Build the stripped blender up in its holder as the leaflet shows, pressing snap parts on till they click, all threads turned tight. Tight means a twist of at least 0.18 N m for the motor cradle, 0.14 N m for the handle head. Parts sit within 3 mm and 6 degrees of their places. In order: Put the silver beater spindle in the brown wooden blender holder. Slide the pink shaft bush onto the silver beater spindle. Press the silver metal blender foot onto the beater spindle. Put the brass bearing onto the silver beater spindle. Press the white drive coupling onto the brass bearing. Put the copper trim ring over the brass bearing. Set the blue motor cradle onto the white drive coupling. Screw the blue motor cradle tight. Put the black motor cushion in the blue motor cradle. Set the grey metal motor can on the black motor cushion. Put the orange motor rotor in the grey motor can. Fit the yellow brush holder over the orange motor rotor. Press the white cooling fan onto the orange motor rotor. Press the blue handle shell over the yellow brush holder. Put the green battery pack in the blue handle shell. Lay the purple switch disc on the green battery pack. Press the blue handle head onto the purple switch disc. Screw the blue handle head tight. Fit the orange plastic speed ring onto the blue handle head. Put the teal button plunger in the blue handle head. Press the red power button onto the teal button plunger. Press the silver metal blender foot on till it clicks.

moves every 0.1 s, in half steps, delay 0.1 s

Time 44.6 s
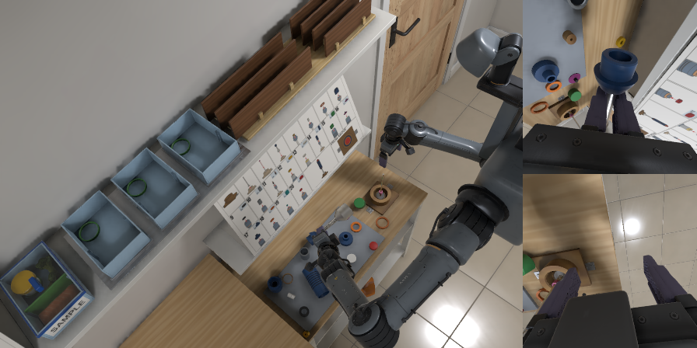C558 R570897504500600500568500573094e651853466 L495876419490561579453427550015e522781312

L522476528515522526500
L522476526513522527500
L522478526513522527500
L524478527513522525500
L524478527513522525500
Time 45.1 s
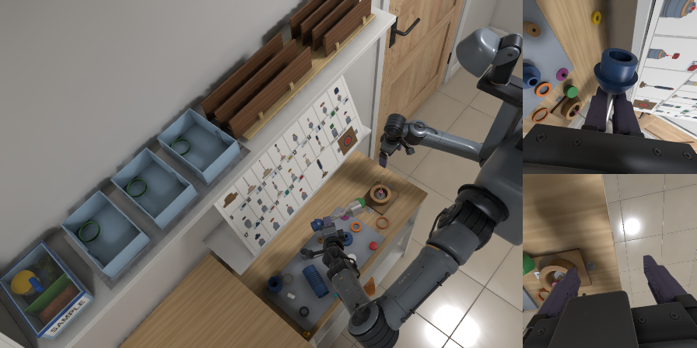C558 R570897504500600500568500573094e651853466 L502869427494547588488412546015e522784313

L524476527513522527500
L523476525513522527500
L523476525513522525500
L522478526515522524500
L524478527515522526500
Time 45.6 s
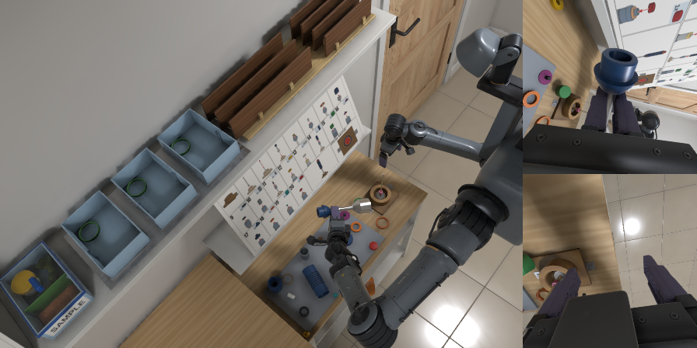C558 R570897504500600500568500573094e651853466 L508863433502536593516408536015e522786314

L525478524513522527500
L525478524513522527500
L523478525513522525500
L523478525513520525500
L525478524513522527500
